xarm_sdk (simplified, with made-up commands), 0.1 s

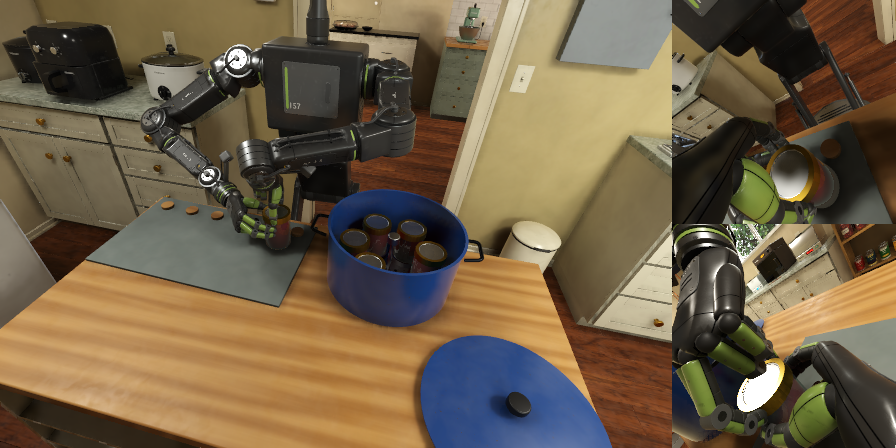R 399 -23 76, -11 95 -30, 99 11 -1, 61, tips 15 9 124, 23 86 125, 6 86 125, -10 43 56, -22 42 51. L 399 -17 109, 0 0 -100, 98 22 0, 64, tips 16 -7 124, 24 -87 125, 6 -85 125, -10 -43 56, -22 -42 51. Base. Camera 1049 237 596, -79 -12 -60, -18 98 5
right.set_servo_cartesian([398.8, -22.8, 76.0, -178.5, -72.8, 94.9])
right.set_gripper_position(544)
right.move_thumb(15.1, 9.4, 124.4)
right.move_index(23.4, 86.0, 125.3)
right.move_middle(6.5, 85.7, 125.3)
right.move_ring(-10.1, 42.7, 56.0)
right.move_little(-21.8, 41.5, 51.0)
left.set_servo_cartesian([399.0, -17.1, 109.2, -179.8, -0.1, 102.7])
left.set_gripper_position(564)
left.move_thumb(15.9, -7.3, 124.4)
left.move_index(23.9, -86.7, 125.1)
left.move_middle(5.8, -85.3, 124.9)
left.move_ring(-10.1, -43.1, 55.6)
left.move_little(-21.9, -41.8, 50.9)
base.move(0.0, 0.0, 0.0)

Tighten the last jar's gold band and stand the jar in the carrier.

right.set_servo_cartesian([399.7, -24.1, 75.9, -178.3, -72.8, 103.2])
right.set_gripper_position(410)
right.move_thumb(16.8, 39.5, 119.4)
right.move_index(22.7, 73.8, 124.5)
right.move_middle(6.2, 69.7, 122.3)
right.move_ring(-10.6, 42.2, 56.5)
right.move_little(-21.4, 41.4, 51.4)
left.set_servo_cartesian([399.5, -17.3, 107.2, -179.7, -0.6, 78.2])
left.set_gripper_position(430)
left.move_thumb(16.9, -41.3, 118.4)
left.move_index(21.9, -69.7, 124.1)
left.move_middle(6.0, -69.2, 121.9)
left.move_ring(-10.2, -43.4, 55.3)
left.move_little(-21.3, -41.0, 51.3)
